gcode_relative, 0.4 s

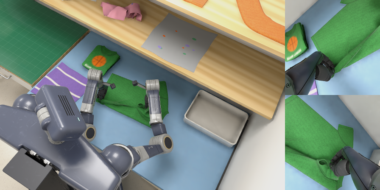R 540 -113 860, -49 -6 -87, 87 10 -49, 0, tips 16 48 120, 17 59 125, 3 54 123, -12 52 122, -28 54 110. L 456 153 838, -47 -6 -88, -87 -10 48, 0, tips 12 -48 120, 17 -60 126, 3 -58 126, -12 -52 121, -27 -54 109. Base. Camera -151 -395 2224, 47 22 -86, 50 -87 6

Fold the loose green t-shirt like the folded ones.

T1 G91 G1 X16.6 Y2.7 Z-16.0 A-0.4 B0.9 C0.2 S0.4
T2 G91 G1 X4.2 Y1.5 Z-6.5 A-0.3 B1.2 C0.0 S0.0
